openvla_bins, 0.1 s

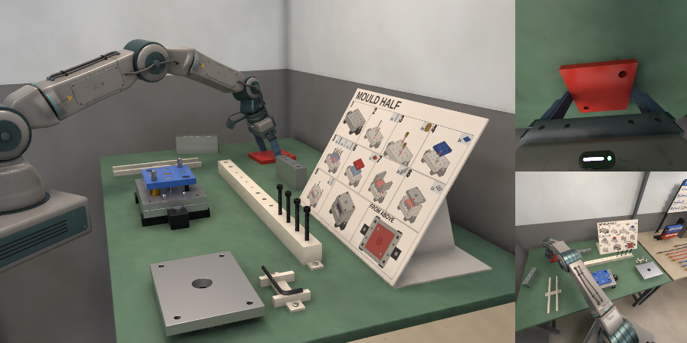R 42 -60 1568, 34 85 40, -40 -26 88, 110. Base. Camera 1263, -3 -96 -29

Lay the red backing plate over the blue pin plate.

128 121 126 128 128 128 232 128 128 128
